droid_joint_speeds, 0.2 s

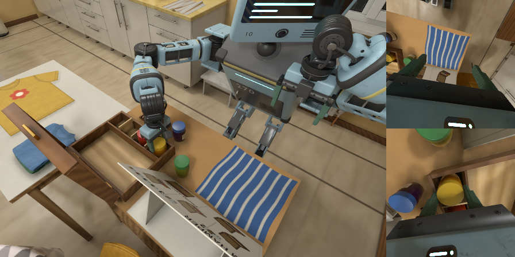R joints 128 33 -92 89 -86 91 -34, 572 -175 80, 1 -1 -100, 100 -1 1, 59. L joints 158 44 -77 107 128 -115 75, 380 205 346, 0 0 -100, 0 100 0, 110. Torso joints 320. Base. Camera 904 248 757, -53 -40 -75, -62 79 2

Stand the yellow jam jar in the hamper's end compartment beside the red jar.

[0.01, 0.00, 0.00, -0.01, 0.01, 0.01, -0.01, 0.29, 0.00, 0.00, 0.00, 0.00, 0.00, 0.00, 0.00, 0.00, 0.000, 0.000, 0.000, 0.00]
